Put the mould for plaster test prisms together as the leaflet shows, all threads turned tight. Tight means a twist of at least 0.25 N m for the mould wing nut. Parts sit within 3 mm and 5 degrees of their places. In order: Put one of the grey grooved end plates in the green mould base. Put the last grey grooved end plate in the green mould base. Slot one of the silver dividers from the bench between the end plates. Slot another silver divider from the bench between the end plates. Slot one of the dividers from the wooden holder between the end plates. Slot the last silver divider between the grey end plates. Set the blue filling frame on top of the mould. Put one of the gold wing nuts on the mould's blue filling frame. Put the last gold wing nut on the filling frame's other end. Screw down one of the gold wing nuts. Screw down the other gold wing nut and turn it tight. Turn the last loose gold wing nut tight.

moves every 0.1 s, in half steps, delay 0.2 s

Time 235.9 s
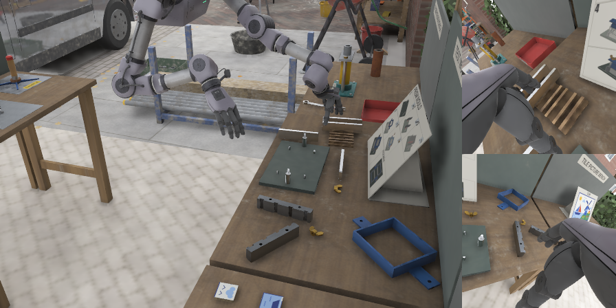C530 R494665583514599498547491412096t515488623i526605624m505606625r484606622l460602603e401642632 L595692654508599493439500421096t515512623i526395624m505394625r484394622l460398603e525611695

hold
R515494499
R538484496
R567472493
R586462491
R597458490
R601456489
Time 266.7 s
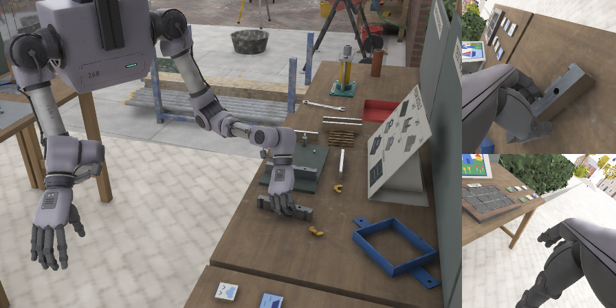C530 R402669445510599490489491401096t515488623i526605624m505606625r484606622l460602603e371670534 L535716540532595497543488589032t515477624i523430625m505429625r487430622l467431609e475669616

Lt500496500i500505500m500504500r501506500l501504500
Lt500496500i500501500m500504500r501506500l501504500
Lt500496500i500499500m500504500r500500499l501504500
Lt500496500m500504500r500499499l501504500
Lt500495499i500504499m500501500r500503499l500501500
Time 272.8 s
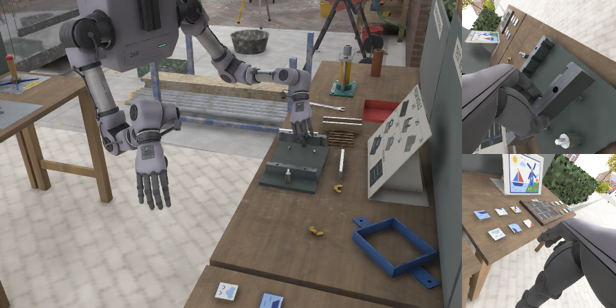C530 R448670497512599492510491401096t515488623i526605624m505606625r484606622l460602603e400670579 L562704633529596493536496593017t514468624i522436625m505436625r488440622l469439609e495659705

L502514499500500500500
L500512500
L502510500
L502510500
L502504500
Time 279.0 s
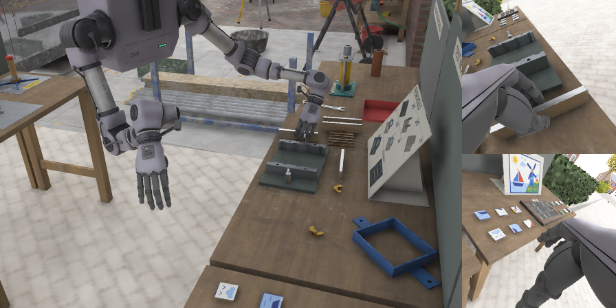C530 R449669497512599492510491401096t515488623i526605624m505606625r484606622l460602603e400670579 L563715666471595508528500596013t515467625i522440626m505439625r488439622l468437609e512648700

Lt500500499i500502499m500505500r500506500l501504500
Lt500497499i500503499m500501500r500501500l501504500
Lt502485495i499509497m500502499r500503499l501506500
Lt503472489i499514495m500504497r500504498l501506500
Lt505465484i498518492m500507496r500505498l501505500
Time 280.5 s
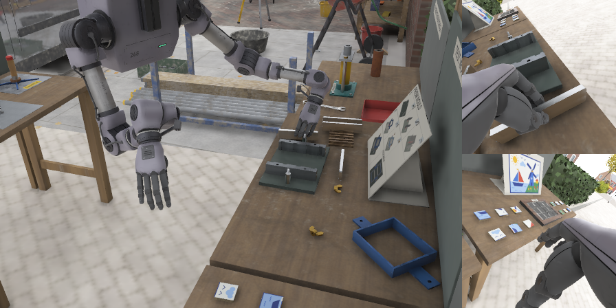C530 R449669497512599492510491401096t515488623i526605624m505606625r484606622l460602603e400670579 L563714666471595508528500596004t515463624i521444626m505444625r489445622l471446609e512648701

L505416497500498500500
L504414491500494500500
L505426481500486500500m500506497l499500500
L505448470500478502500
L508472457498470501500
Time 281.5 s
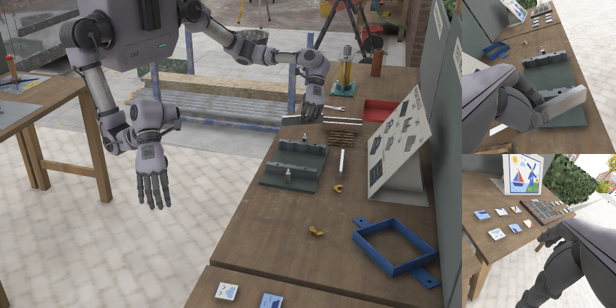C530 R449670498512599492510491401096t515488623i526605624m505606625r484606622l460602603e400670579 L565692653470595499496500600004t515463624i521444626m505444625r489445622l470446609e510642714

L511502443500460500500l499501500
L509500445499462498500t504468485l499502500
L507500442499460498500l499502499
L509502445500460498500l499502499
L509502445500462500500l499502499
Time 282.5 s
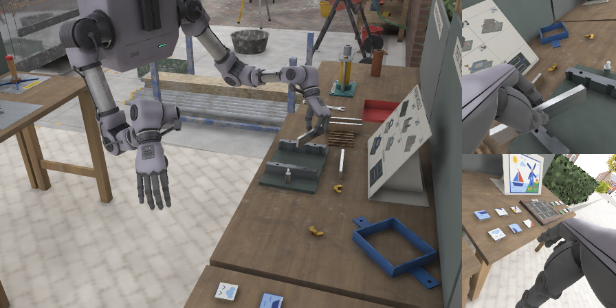C530 R449669498512599492510491401096t515488623i526605624m505606625r484606622l460602603e401670579 L570694623477595480433499575004t515463624i521444626m505444625r489445622l470446609e499659698

L508500446500462500500l498501500
L506500448500466498500l498501500
L505500454500470498500l498501500
L504500464500476500500l498501500
L505498481502486500500l498501500
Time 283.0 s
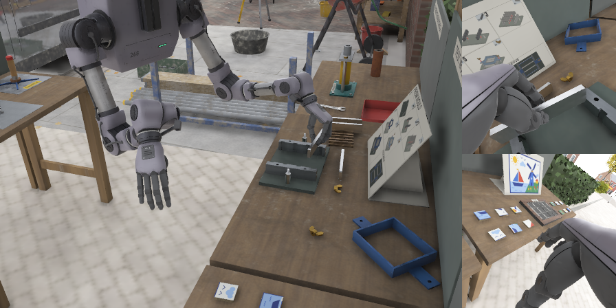C530 R449669497512599492510491401096t515488623i526605624m505606625r484606622l460602603e400670579 L571695609485595474413500549004t515463624i521444626m505444625r489445622l470446609e491666678

Li498521490l498502500
Ll498502500
Ll498502499
L502500500498500500500l498502499
L502514500495500497500l498502500
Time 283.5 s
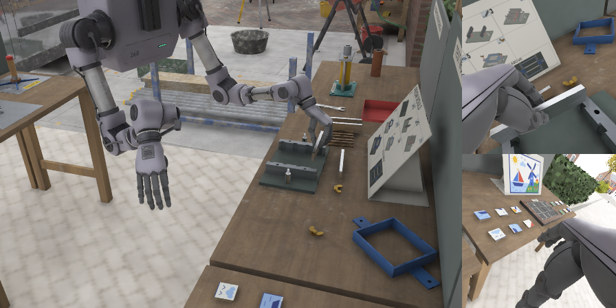C530 R449670498512599492510491401096t515488623i526605624m505606625r484606622l460602603e400670579 L572695605487596474409499541004t515463624i521444626m505444625r489445622l471446609e488667670

L500526500491500494500r500504498l498500500
L498528501l498500500
L500520500l498502499
L504514499l498501500
L502514500l498501500
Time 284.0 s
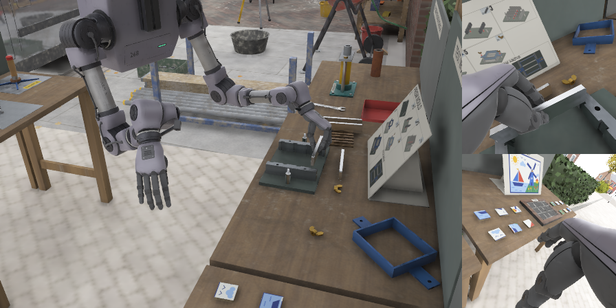C530 R448670498512599492510491401096t515488623i526605624m505606625r484606622l460602603e400670579 L572700605490595469409504541004t515463624i521444626m505444625r489445622l470446609e486668672

L500516500l497500500
L500522500500500498500l498501500
L502526500l498501500
L500528500
L500530500
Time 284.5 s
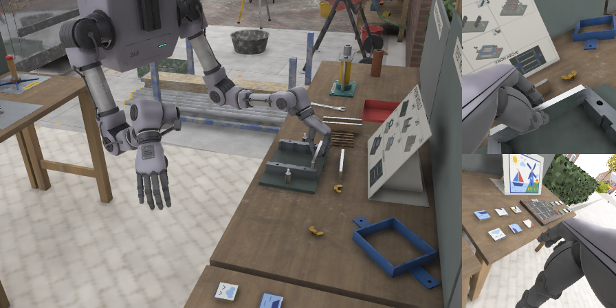C530 R449669497512599492510491401096t515488623i526605624m505606625r484606622l460602603e400670579 L572706605491595469409504541004t515463624i521444626m505444625r489445622l470446609e485668672

L500528500
L502516500
hold
hold
hold
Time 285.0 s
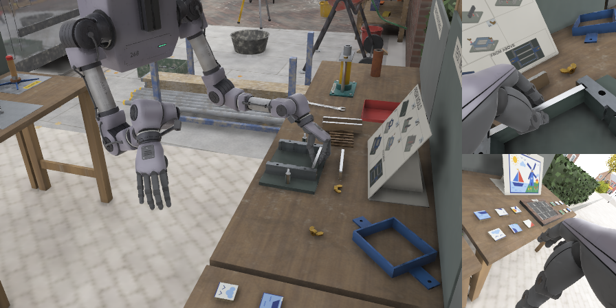C530 R449669498512599492510491401096t515488623i526605624m505606625r484606622l460602603e400670579 L572712605491595469409504541004t515463624i521444626m505444625r489445621l470446609e484669671

L500502500t502483494i499511496m500503499r500502499
Lt500501500i500501500m500501500r500501500
Li500499500m500499500r500499500l500499500
hold
Lt500500499i500499500m500498500r500498500l500498500
Li500499500r500498500l500498500
Lt500504500i500495500m500495500r500495500l499494500
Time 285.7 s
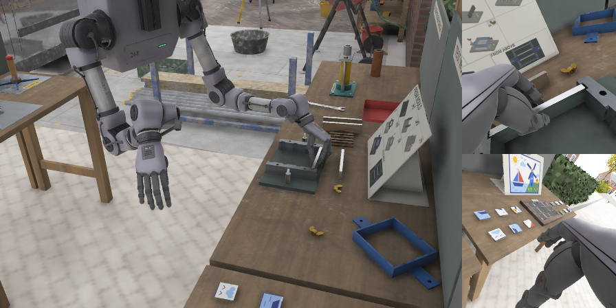C530 R449670497512599492510491401096t515488623i526605624m505606625r484606622l460602603e400670579 L572712605491595469409504541008t515466625i521442626m505443625r488444622l470445609e484669671

Lt500507500i501490499m500492500r499492500l499494500
Lt500506500i501493499m500494500l499493500
L500500500t500502500i500497499l499494500
hold
Li500501500
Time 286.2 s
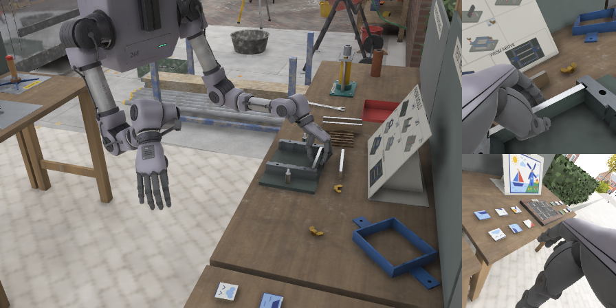C530 R449669497512599492510491401096t515488623i526605624m505606625r484606622l460602603e400670579 L572712605491595469409504541022t515472624i522434626m505435625r488436622l469438609e484669671

L500488500i500501500
L500466500
L508446500500498500500t500502500i500499500m500498500r500498500l500498500
L520436501500496502500
L541438501497492503500
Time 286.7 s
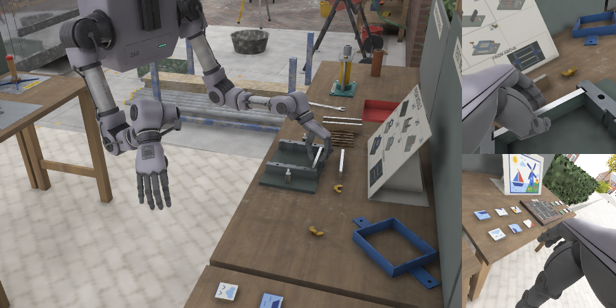C530 R449669497512599492510491401096t515488623i526605624m505606625r484606622l460602603e400670579 L572708605491595469409504541021t515471624i522435625m505435625r488435622l468434609e484668672

L563450502497488505500i500499500
L579474504497486505500
L583498503497486505500
L571518502499486504500
L551528502500490502500
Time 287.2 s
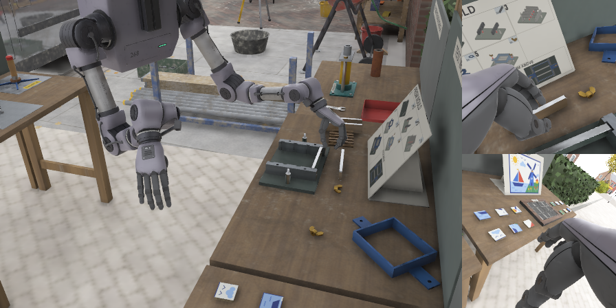C530 R449669497512599492510491401096t515488623i526605624m505606625r484606622l460602603e400670579 L584697605490594467406502534024t515473624i522434625m505433625r487434622l468433609e495663669

L529528500500494500500
hold
L502504500
hold
hold
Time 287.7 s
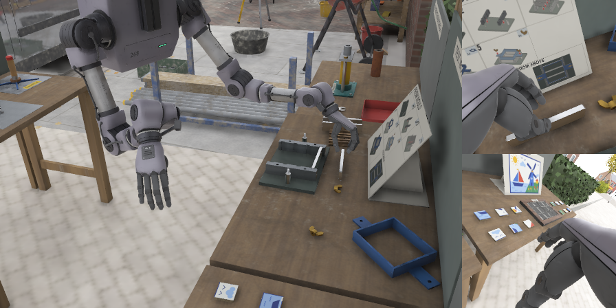C530 R449669497512599492510491401096t515488623i526605624m505606625r484606622l460602603e400670579 L596701606491593465404500527024t515473624i522434625m505433625r487433622l468433609e503658664

L498522500
L498544500500498502500
L498556500
L500552500
L500542500
L500532500
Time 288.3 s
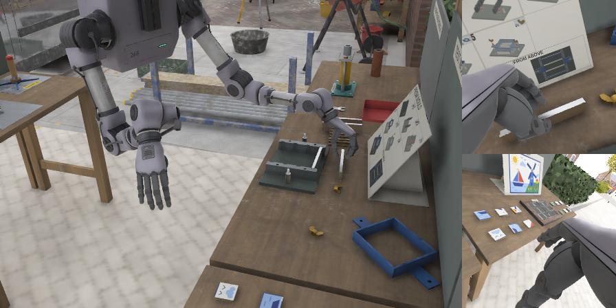C530 R449669497512599492510491401096t515488623i526605624m505606625r484606622l460602603e400670579 L595709606490593465403499526024t515473624i522434625m505433625r487433622l468433609e503658663

L500516500
hold
hold
Lt500498500i500502500m500501500r500502500l500501500
Lt500495500i500505500m500504500r500505500l501504500
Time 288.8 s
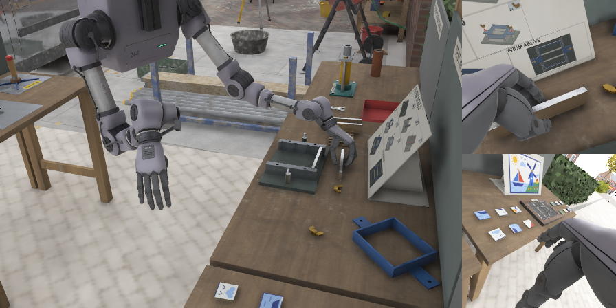C530 R449669497512599492510491401096t515488623i526605624m505606625r484606622l460602603e400670579 L595716606490593465403500526024t515473624i522434625m505433625r487433622l468433609e503657661

hold
Lt500496500i499505500m500504500r500505500l501504500
Lt500496500i499505500m500504500r500505500l501504500
Lt500496500i499505500m500504500r500505500l501504500
Lt500496500i499506500m500505500r500505500l501504500
Lt500496500i500501499m500505500r500501500l501504500
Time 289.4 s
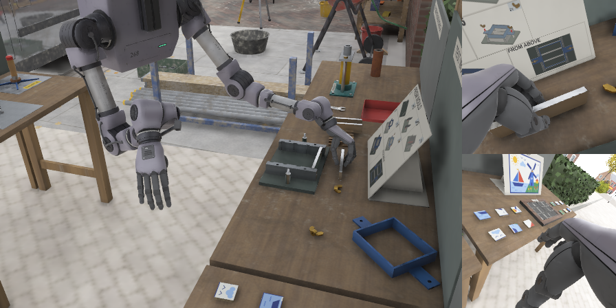C530 R449669497512599492510491401096t515488623i526605624m505606625r484606622l460602603e400670579 L595716606490593465403500526013t515467624i522440626m505438625r488440622l469438609e503658661

Lt500501500i500500499m500505500r500499500l501504500
Lt500498499i500503499m500500499r500501499l501504500
Lt501486495i499510497m500502498r500502499l501505500
Lt503474490i499515495m500505497r500503499
Lt504467485i499518493m500508497r500504499l500502500
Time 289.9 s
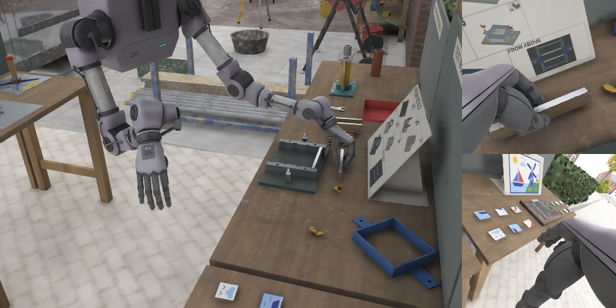C530 R449669497512599492510491401096t515488623i526605624m505606625r484606622l460602603e400670579 L595715606490593465403500526008t515466625i521443625m505443626r488442622l470444609e503657661

Ll500502499
Ll500503499
Li499518492r500503499l500503499
Ll500501500
L500498500r500503499l499501500
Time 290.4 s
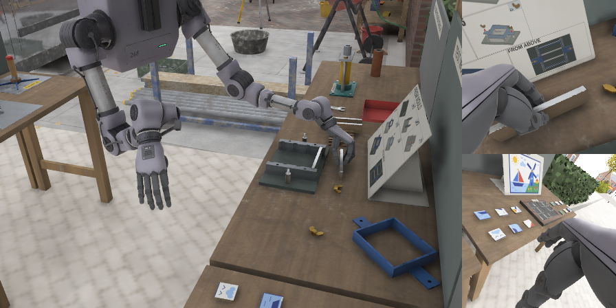C530 R449669497512599492510491401096t515488623i526605624m505606625r484606622l460602603e400670579 L595715606490593465403500526004t515463624i521444626m505444625r488445621l470446609e503658661

L500488500
L500474498i498519491l499502499
L500452498
L496434499500502498500
L476428505500504498500r500503499l499500500
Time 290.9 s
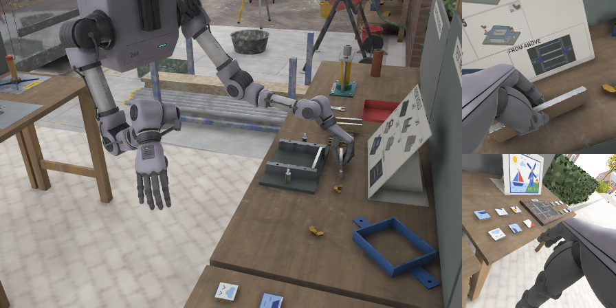C530 R448670498512599492510491401096t515488623i526605624m505606625r484606622l460602603e400671579 L595714606490593465403499526004t515463624i521444626m505444625r489445621l470446609e502658662

L454436506500506500500
L426450508500510502500
L407466509500512502500m500506497l499501500
L397480511500514502500l499501500
L395486510500514502500l499501500
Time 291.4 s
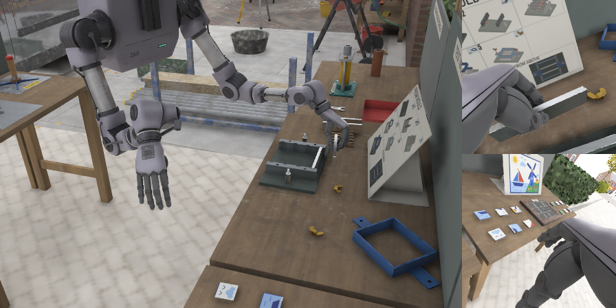C530 R449669497512599493510491401096t515488623i526605624m505606625r484606622l460602603e400670579 L586699607490593466404500530004t515463624i521444626m505444625r489445621l470445609e496663669

L410490508498514500500l499502500
L429492506498510500500l499502500
L460494503500506502500l499502499
Ll499502499
Lr500504499l499502499
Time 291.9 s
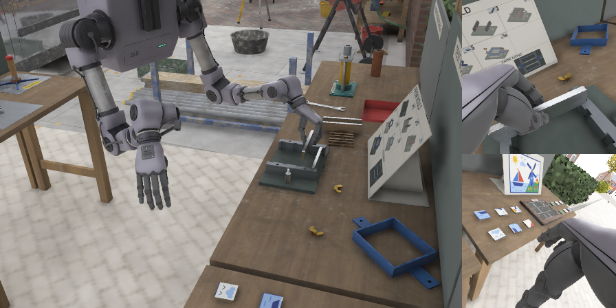C530 R449669498512599493510491401096t515488623i526605624m505606625r484606622l460602603e400670579 L562696610487593467408501539004t515463624i521444626m505444625r489445621l470446609e480670680

Ll498500500
L500498500l498500500
Ll498500500
L500504500499500498500r500505498l498501500
L500518500495498495500l498501500
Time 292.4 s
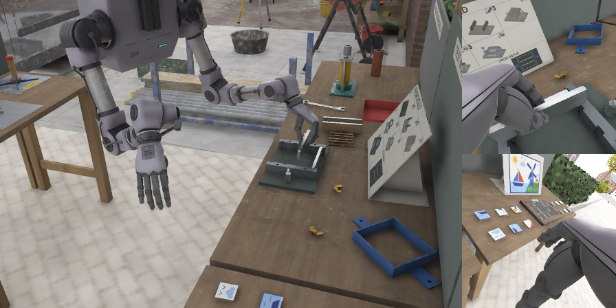C530 R449669498512599492510491401096t515488623i526605624m505606625r484606622l460602603e400670579 L560695610485593467409500541004t515463624i521444626m505444625r489445622l470446609e479670680

L500528502496498493500l498501500
L500524502l498501500
L502514500
L502512500
L502518500
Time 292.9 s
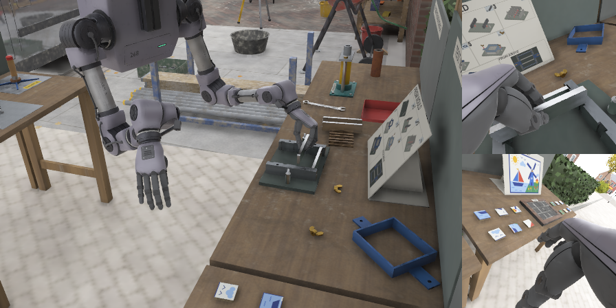C530 R448670498512599492510491401096t515488623i526605624m505606625r484606622l460602603e400670579 L560700610489593465408504540004t515463624i521444626m505444625r489445622l470446609e476671681

L500520500
L500526500
L499530498
L499532498
L500530500
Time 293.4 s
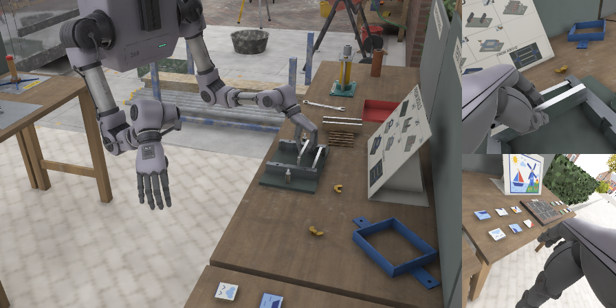C530 R449670498512599492510491401096t515488623i526605624m505606625r484606622l460602603e400670579 L560705610489593465408504540004t515463624i521444626m505444625r489445622l470446609e475671681

L500524500
hold
hold
hold
L500502500t502484494i499510496m500502499r500502499
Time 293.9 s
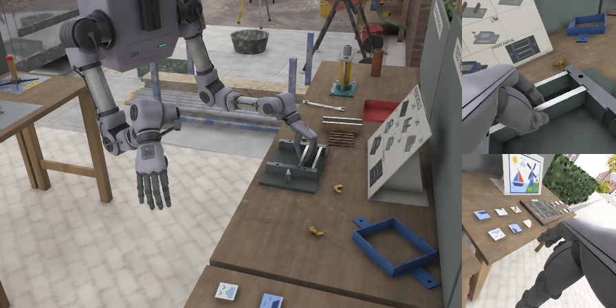C530 R449669497512599492510491401096t515488623i526605624m505606625r484606622l460602603e400670579 L560712609489593465408504540004t515464624i521444626m505444625r489446622l470446609e474672680

Lt501500500i500501500m500501500r500501500
Lt500501500i500499500m500499500r500499500l500499500
Li500499500
Lt500500499i500499500m500498500r500498500l500498500
Li500499500r500498500l500498500
Lt500504500i501495500m500495500r500495500l499495500
Lt500506500i501491499m500493500r499492500l498491500
Li501494499l499493500
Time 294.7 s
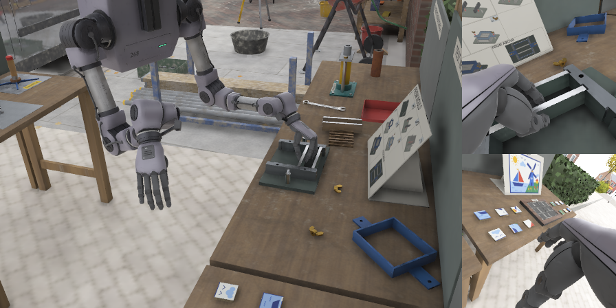C530 R449670497512599492510491401096t515488623i526605624m505606625r484606622l460602603e400670579 L560712610489593465408504540009t515466624i521442626m505442625r488444622l470444609e474672680

L500500500t500502500i500497500l499495500
hold
Lm500498501
L502488500m500497501l500499500
L500466500
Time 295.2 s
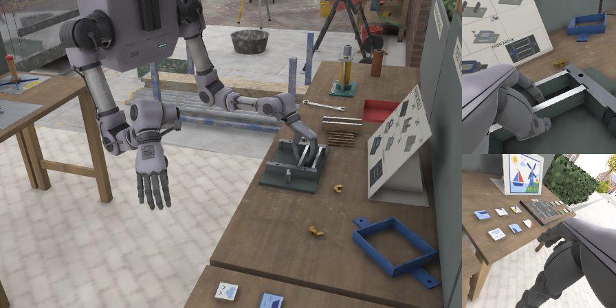C530 R449669497512599492510491401096t515488623i526605624m505606625r484606622l460602603e400670579 L560712610489593465408504540020t515471624i522435626m505437624r488436622l468435609e474672680

L503446503500498500500t500501500i500498500m500497501r500498500l500498500
L506436510500494500500m500498500
L513442522500486500500m500499500
L521458534500480502500t500501500r500499500l500499500
L530476546500472502500
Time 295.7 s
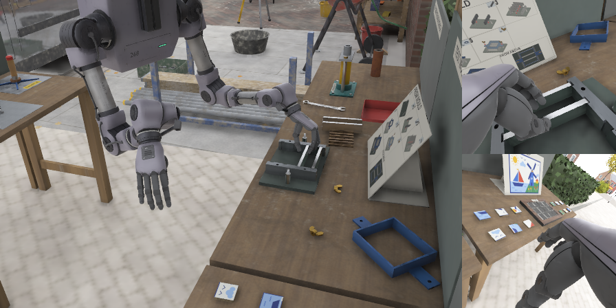C530 R449669497512599492510491401096t515488623i526605624m505606625r484606622l460602603e400670579 L561701611490593465407504537023t515472624i522434626m505433626r488434622l468433609e476671681

L536490556500466502500
L539500562502462500500
L539504562502462500500
L539504562500460500500
L539502562500460500500
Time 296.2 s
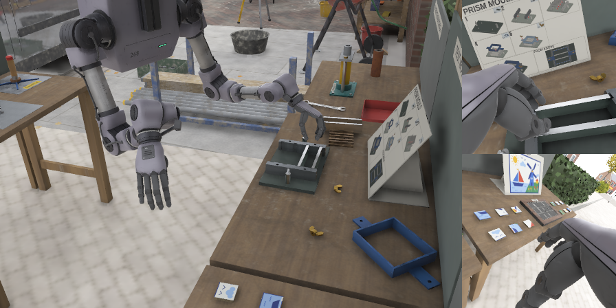C530 R449669498512599492510491401096t515488623i526605624m505606625r484606622l460602603e400670579 L569697622498593463401503513024t515473624i522433626m505433625r487433622l468433609e479670689

L541502563500460500500
L539502560500462500500
L539502560502462500500
L539504560502460500500
L539502560500460500500
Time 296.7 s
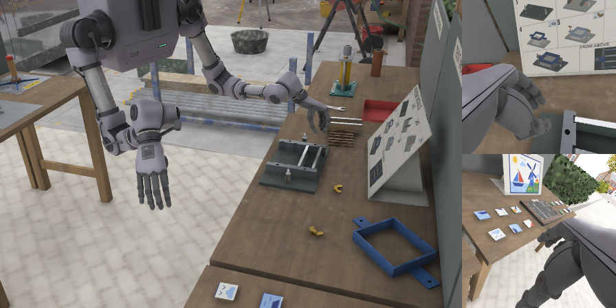C530 R449669497512599492510491401096t515488623i526605624m505606625r484606622l460602603e400670579 L581698640511593465403502475024t515473624i522433626m505433625r487433622l468433609e483667695

L539502560500462500500
L541502563500460502500
L539504560500462502500
L539502560500462500500
L539504560502462500500
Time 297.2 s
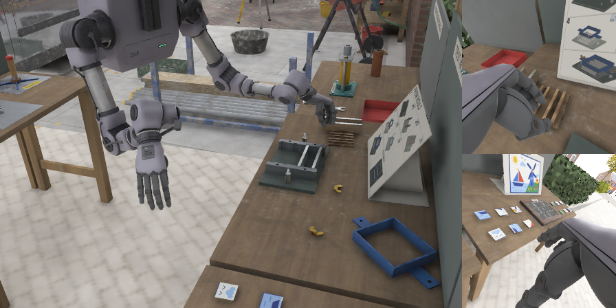C530 R449669498512599492510491401096t515488623i526605624m505606625r484606622l460602603e400670579 L592698656522593470418501443024t515473624i522433626m505433625r487433622l468433609e489664698

L541502561502460500500
L540502559500460502500
L539502560500460500500
L541502561500462500500
L539502560500462500500
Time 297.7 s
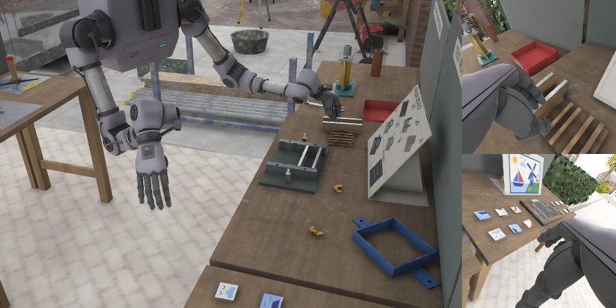C530 R449669497512599492510491401096t515488623i526605624m505606625r484606622l460602603e400670579 L602699672530593479442500418024t515473624i522433626m505433625r487433622l468433609e497660696

L538502556500464500500
L533502551500466500500
L529502542500472500500
L520500529502480500500
L509500514502490500500
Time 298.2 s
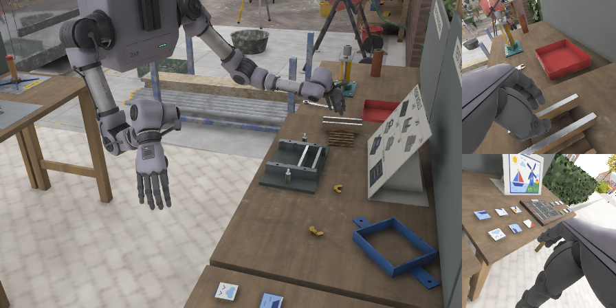C530 R449669497512599492510491401096t515488623i526605624m505606625r484606622l460602603e400670579 L612700687535593489471499404024t515473624i522433626m505433625r487433622l468433609e508654690

hold
hold
hold
L500520500
L500542500
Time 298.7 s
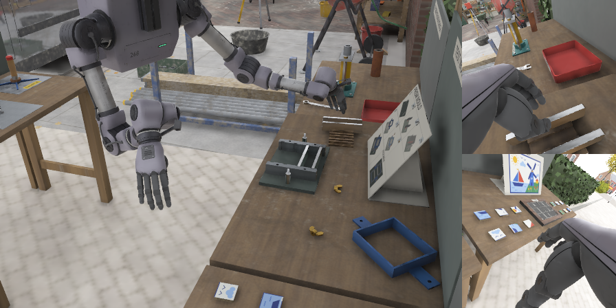C530 R449669497512599492510491401096t515488623i526605624m505606625r484606622l460602603e400670579 L614700690535593492477500403024t515473624i522433626m505433625r487433622l468433609e511652687

L498554500
L498552500
L500542500
L500530500
L500518500
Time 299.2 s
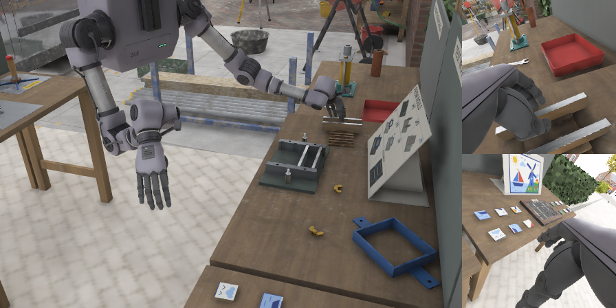C530 R449669497512599492510491401096t515488623i526605624m505606625r484606622l460602603e400670579 L614710690535593492477500403024t515473624i522433626m505433625r487433622l468433609e511652683

hold
hold
Lt500499500i500503500m500502500r500502500l500501500
Lt500496500i499506500m500505500r500505500l501504500
Lm500505500
L500500500t500496500i499506500m500505500r500505500l501504500
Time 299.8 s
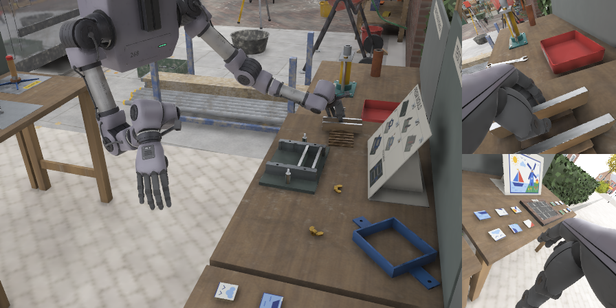C530 R449669497512599492510491401096t515488623i526605624m505606625r484606622l460602603e400670579 L614714690535593492477500403024t515473624i522434626m505434625r487434622l468433609e512652681

Lt500496500i499506499m500500499r500506500l501504500
Li499506500m500499500r500501500l501504500
Lt500496500i499506500l501504500
Lt500496500i500502500l501504500
Lt501490497i500506497m500503499r500503499l501505500
